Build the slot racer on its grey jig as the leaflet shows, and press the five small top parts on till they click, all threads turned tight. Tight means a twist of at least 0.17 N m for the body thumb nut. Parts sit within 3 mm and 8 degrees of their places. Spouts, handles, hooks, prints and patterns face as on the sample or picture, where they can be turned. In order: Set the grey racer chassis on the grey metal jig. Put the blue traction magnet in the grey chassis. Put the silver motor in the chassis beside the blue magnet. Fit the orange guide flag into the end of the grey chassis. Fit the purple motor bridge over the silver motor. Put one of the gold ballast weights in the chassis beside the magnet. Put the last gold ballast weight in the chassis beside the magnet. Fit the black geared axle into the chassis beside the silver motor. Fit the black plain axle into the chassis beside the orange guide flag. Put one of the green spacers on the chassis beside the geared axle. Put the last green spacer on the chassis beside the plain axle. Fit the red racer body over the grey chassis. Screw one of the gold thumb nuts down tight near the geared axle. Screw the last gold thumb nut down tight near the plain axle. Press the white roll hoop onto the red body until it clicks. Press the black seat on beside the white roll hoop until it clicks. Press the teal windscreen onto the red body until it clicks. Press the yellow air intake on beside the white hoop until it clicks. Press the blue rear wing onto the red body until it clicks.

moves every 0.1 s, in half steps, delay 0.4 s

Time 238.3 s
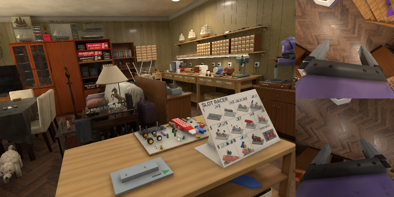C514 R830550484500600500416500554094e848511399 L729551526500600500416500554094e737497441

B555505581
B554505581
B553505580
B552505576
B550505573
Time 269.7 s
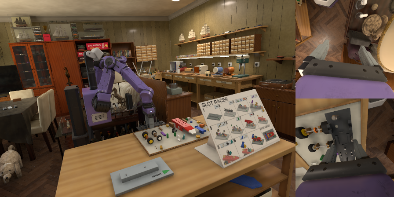C514 R494605495500600500463500593053e439500534 L432551696500600500460500592094e392497622

R470500370e543512441
R469500368e532510424
R469502368e534514423
R468502371e537520424
R470502370e532524420
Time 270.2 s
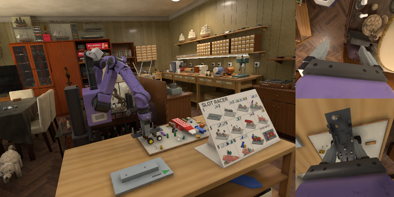C514 R488605467500600501463499593053e446500523 L433551696500600500460500592094e392497622

R470500370e523526415
R470500370e527534418
R471500376e521536421
R474502388e514536424
R479504410e505530433
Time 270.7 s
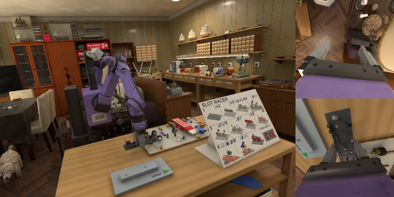C514 R481605438500600501463499593053e454504505 L433551696500600500460500592094e392497622

R484506430e510528451
R489512454e514526469
R495518471e517524481
R498516487e511516490
hold
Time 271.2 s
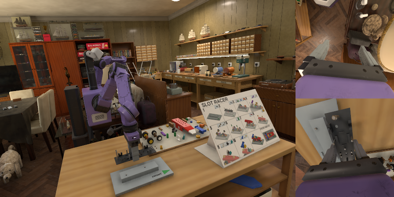C514 R475606414500600501463499593053e457511487 L433551696500600500460500592094e392497622

hold
hold
hold
R500498500
R505498496
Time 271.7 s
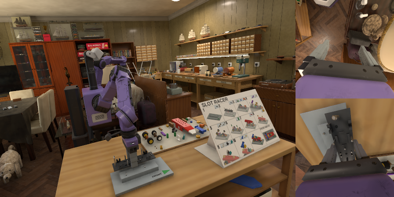C514 R474608408500600500463500593053e460515482 L433551696500600500460500592094e392497622

R511496486
R523496473
R534494459
R537498457
R528506466
R516512479
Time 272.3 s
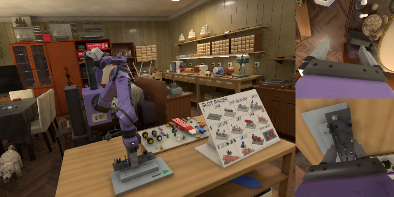C514 R475608408500600500463500593053e460516481 L433551696500600500460500592094e392497622

R506514490
R501514497
R500514500
R500514500
R500514500
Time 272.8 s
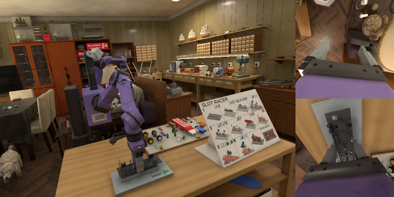C514 R481609400500600501463499593053e461521475 L433551696500600500460500592094e392497622

hold
hold
R500500500
hold
hold
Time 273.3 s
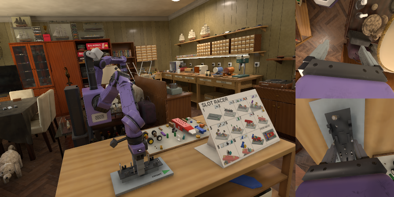C514 R481612400500600500463500593053e461523473 L432551696500600500460500592094e392497622

R500500500500500500513
hold
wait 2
R500494500
R500484500
R500464500
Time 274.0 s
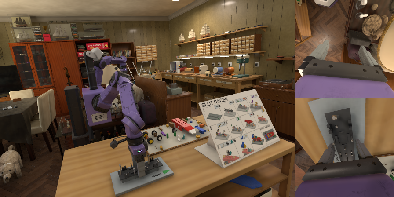C514 R481612400500600500463500593066e461523473 L433551696500600500460500592094e392497622

R500442500e494482514
R500426500e493478517
R501418502e488476517
R498428501e488480512
R500446500
R497470499
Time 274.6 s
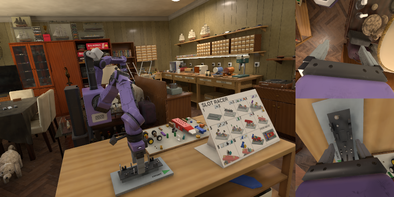C514 R481607399500600500463500593066e460521475 L433551696500600500460500592094e392497622

R500486500
hold
hold
hold
B501500500
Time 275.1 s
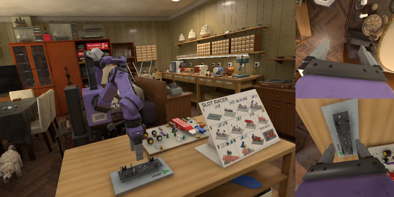C514 R481593400500600500463500593066e458517477 L432551696500600500460500592094e392497622

B509500500
B523500500
B539500500
B550500500
B554500501
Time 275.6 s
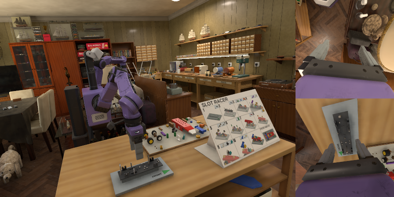C514 R481592400500600500463500593066e458517478 L433551696500600500460500592094e392497622

B550500501
B540500500
B525500500
B510500500
hold
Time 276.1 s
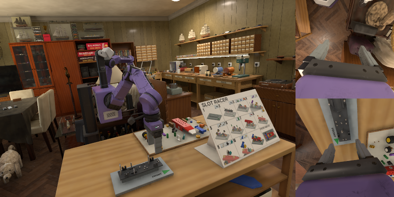C514 R503592409500600500463500593066e477517485 L455551705500600500460500592094e411497630

hold
hold
hold
R508502512500500500462
R512502525
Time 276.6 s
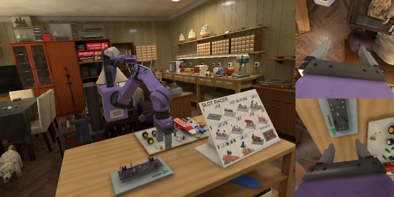C514 R511592412500600500463500593066e488517490 L462551709500600500460500592094e422497635

R524504549
R538506573
R550508594
R556510606e521482581
R558510610e521486585
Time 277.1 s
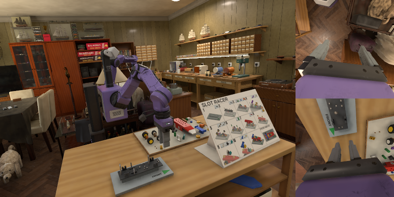C514 R512593415500600500463500593028e488516492 L462551709500600500460500592094e422497635

R559512612
R559512612
R559512612
R559510612
R559510612e507502574
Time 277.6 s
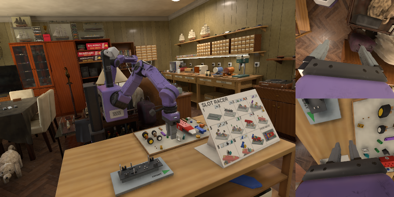C514 R524595436500600500463500593028e492512507 L462551709500600500460500592094e422497635

R559510612
R559512612
R559512612
R559512612e501514562
R560510611
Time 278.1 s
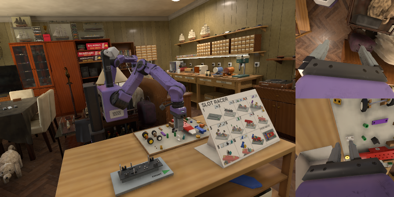C514 R537597461500600500463500593028e494511525 L462551709500600500460500592094e422497635

R560510611500500500500
R560510613
R559512612
R559512612e506524544
R558510610e508528540
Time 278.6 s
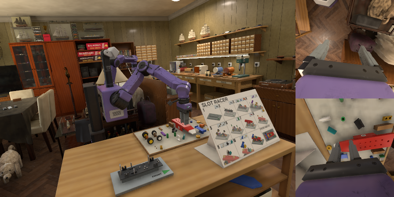C514 R551600487500600500463500593028e495513539 L462551709500600500460500592094e422497635

R554510603e509528536
R548510590
R538510573
R529512555
R519516535
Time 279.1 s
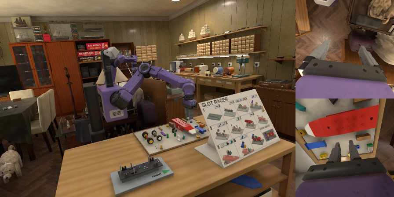C514 R564603512499600499463500593028e496518550 L462551709500600500460500592094e422497635

R512520521
R505516511
R502508504
hold
hold
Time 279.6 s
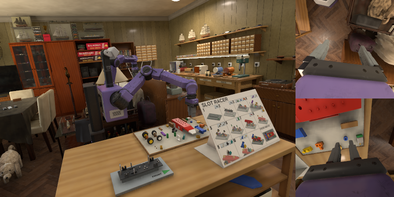C514 R572606526499600500463500593028e498523554 L462551709500600500460500592094e422497635

R494510496
R491524495
R486538494
R486544494e505514511
R489540496
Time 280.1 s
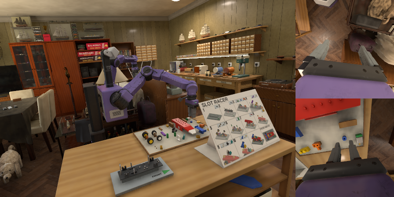C514 R572607526500600500463500593028e498524554 L462551709500600500460500592094e422497635

R495530498
hold
R500506500
hold
R500500500500500500484
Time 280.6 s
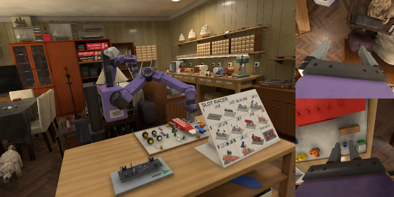C514 R570615525500600500463500593028e499526556 L462551709500600500460500592094e422497635

hold
hold
hold
R500498500500500500496
R500488500
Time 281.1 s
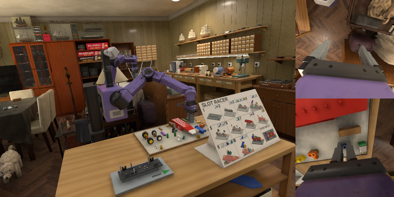C514 R570617525500600500463500593015e500527556 L462551709500600500460500592094e422497635

R500476500
R500456500
R495442494
R479442470
R459452442e477466489
R440468413e479468484
R431480398
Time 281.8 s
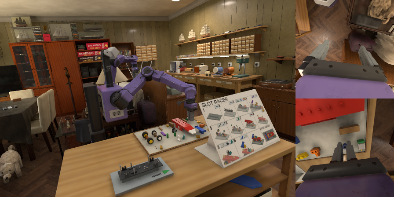C514 R570612525500600500463500593015e499525556 L462551709500600500460500592094e422497635

R425488392
R423492391
R422492389e491474462
R422492389e494480461
R422490389e495482458
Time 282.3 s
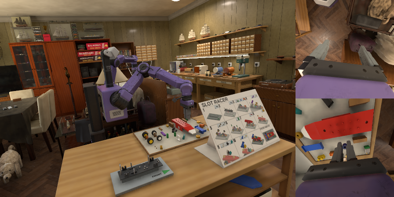C514 R559603509500600500463500593015e493517552 L462551709500600500460500592094e422497635

R422492389e496482451
R423490388e497482444
R423490388e498486441
R423490388e496488437
R422492389e496490433
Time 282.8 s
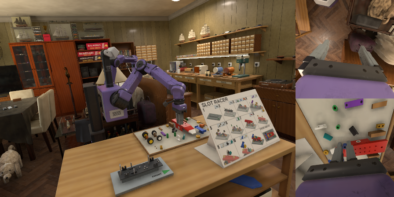C514 R541601485500600500463500593015e491511543 L462551709500600500460500592094e422497635

R424490390e495492429
R424490390e494496427
R423490388e492500424
R423490388498502501500e490504420
R423490388e487506418
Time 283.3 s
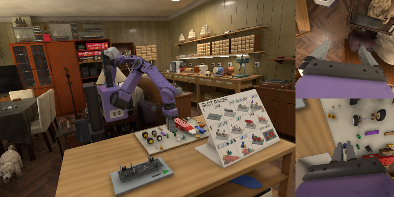C514 R523599460500600501463499593015e490508529 L462551709500600500460500592094e422497635

R423490388e484510417
R423490388e491520418
R423490388e500532422
R429490395e507542428
R436492404e502540430
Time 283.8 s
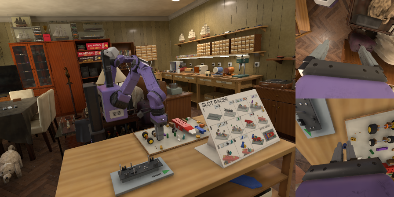C514 R506597435500600501464499593015e487507511 L462551709500600500460500592094e421497635

R448494421e501536442
R459500438e501534453
R467508451e502532459
R473516458e502534463
R479528466e508536467
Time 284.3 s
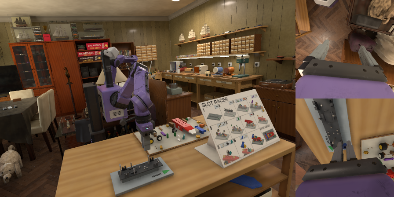C514 R490595412500600501464499593015e486514493 L462551709500600500460500592094e421497635

R482538473e508534471
R489540483
R494534492
R497522499
hold
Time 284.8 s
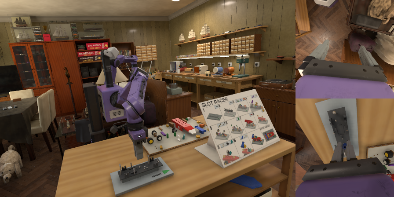C514 R483599402500600500464500593015e487522483 L462551709500600500460500592094e421497635

hold
hold
hold
R501506497
R503512496
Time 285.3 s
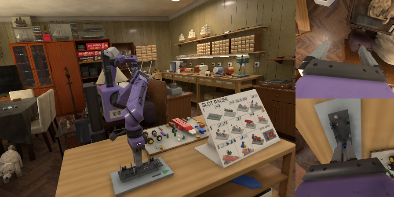C514 R481605400500600500464500593015e487525480 L462551709500600500460500592094e422497635

R503514496
R502514499
R500512500
R498514501
R500514500
R500514500
hold
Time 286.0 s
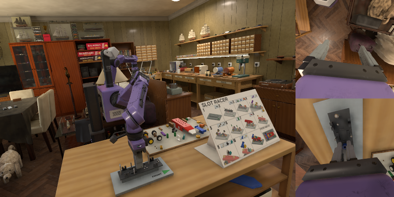C514 R482607400500600500464500593015e487526480 L462551709500600500460500592094e422497635

R500500500
hold
hold
R500500500500500500510
R500500500500500500506
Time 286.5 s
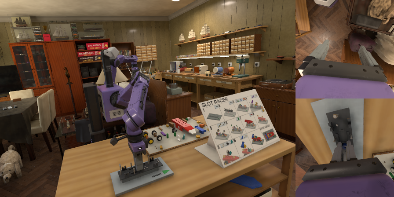C514 R482609400500600500464500593015e488527479 L462551709500600500460500592094e422497635

hold
hold
R500496500
R500486500
R500472500
R498452501
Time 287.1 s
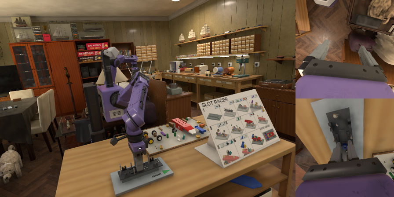C514 R482609400500600500464500593021e488527479 L462551709500600500460500592094e422497635

R499436503e496480515
R507424514e500472527
R520426532500500500512e507466541
R538446559e519462562
R549474583e530466579
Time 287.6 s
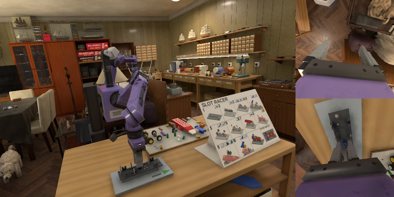C514 R482604400500600500464500593021e487526480 L462551709500600500460500592094e422497635

R560494600e536472592
R566506608e535476599
R568510613e530482603
R568510616e526486603
R568510616e519490602
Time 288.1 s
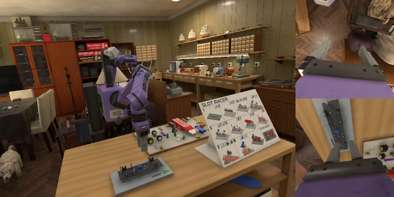C514 R489592411500600499464501593033e490518491 L462551709500600500460500592094e422497635

R568510616502498499500e511494601
R568510613e505498598
R568510613e500500596
R568510613e496502593
R568510616e490506589
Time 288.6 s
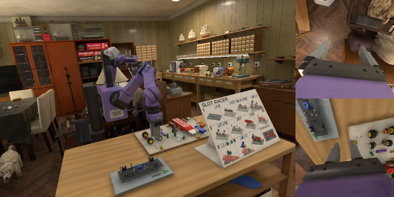C514 R504593436500600499464501593033e497514514 L462551709500600500460500592094e422497635

R568510616e486508587
R567510614e483510579
R568510613e482512573
R568510613e480514570
R569510615e480516563
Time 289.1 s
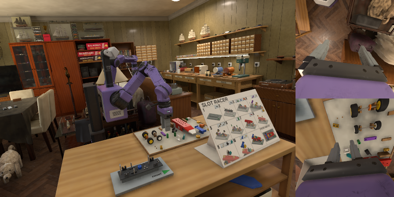C514 R519596461500600499463501593033e497514536 L462551709500600500460500592094e422497635

R569510615502498499500e479516557
R569510615e476508543
R568510613e473492522
R568510613e472478502
R570508613e479474488
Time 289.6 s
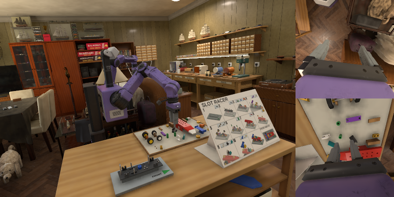C514 R535598487500600499463501593033e493517554 L462551709500600500460500592094e422497635

R569508615e489476481
R568508613e498482477
R565508606e506486471
R560506595e513498476
R547506577
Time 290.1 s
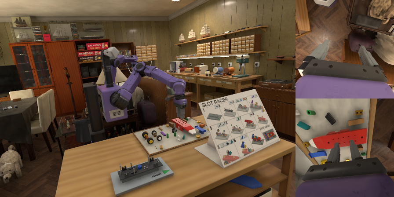C514 R550600512499600499462500593033e487516559 L462551709500600500460500592094e422497635

R536510560
R524516540
R514520524
R507516510
hold
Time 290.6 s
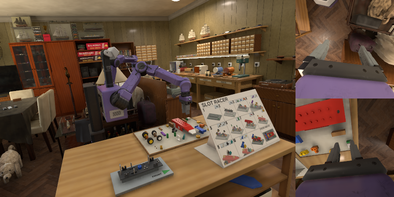C514 R563602534500600499462500593033e488515555 L462551709500600500460500592094e422497635

hold
hold
R497506499500498500500
R494516496500496500500
R490530494500494500500
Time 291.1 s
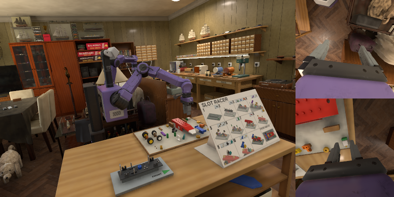C514 R566605538500600500462500593033e491517556 L462551709500600500460500592094e421497635

R488538493500492500500
R490538494
R494534496
R497526499
R500520500
hold
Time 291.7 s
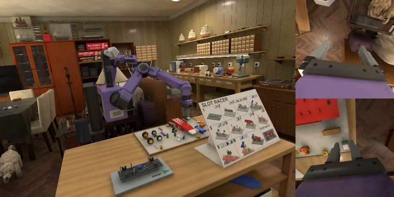C514 R564610537500600500459500591033e491518556 L462551709500600500460500592094e421497635

hold
hold
R497500499500500500484
hold
R500500500
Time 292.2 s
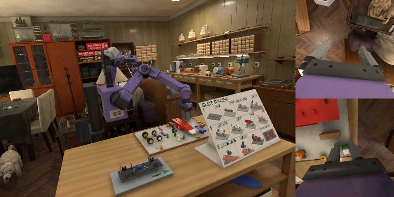C514 R564615537500600500458500591033e493519556 L462551709500600500460500592094e421497635

hold
R500494500500500500494
R500484500
R500468500
R500452500e483484502
R492444488e479480499
R481446469500504500500
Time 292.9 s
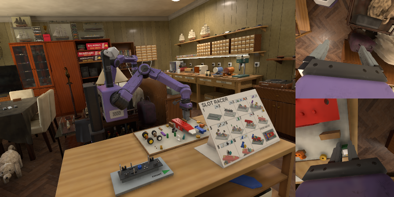C514 R564615537500600500458500591021e493519556 L462551709500600500460500592094e421497635

R475460459500512500500
R477476462501526502500
R477490462501538502500e491482482
R474496455500544500500e490482480
R466496443500544500500
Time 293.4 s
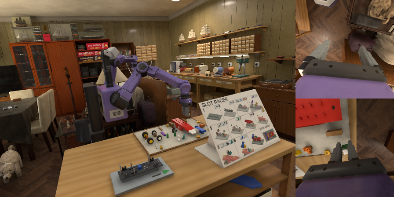C514 R562606535500600500458500591021e489515556 L462551709500600500460500592094e422497635

R460496435500544500500
R459494433498544501500
R461494432498546501500
R461494432498546501500
R459496433500544500500
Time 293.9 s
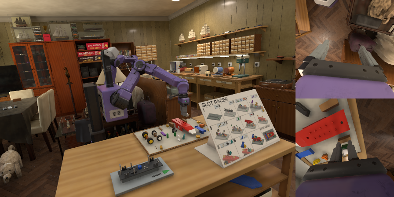C514 R556602525500600500484500599021e486511552 L462551709500600500460500592094e422497635

R458496432500544500500
R458496432500544500500e499496489
R460494431500546500500e502498490
R461494432498546501500
R459494433498544501500
